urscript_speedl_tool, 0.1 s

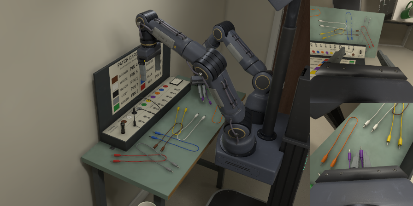R 277 1063 1758, 10 72 -69, -99 0 -14, 10. L -17 677 1309, 6 100 -3, -52 1 -85, 100. Base. Camera 1110, 0 53 85, 100 0 0

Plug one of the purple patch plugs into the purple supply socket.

speedl(in_tool([0.036, 0.170, -0.059, 0.31, -0.89, -0.43]), a=5) # right
rq_move(254) # right
speedl(in_tool([0.000, 0.000, 0.000, 0.00, 0.00, 0.00]), a=5) # left
rq_move(23) # left
set_base([0.000, 0.000, 0.00])
